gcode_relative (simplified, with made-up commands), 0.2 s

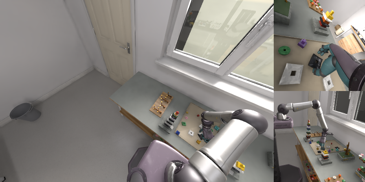R 498 -173 30, -1 0 -100, -61 -79 0, 61, tips 15 9 124, 24 85 125, 7 85 125, -10 40 66, -22 39 59. Base. Camera 2 198 932, 47 37 -80, 61 -79 0

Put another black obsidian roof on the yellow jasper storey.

G91 G1 X-0.1 Y0.4 Z-5.0 A0.0 B0.0 C0.0 S61.1
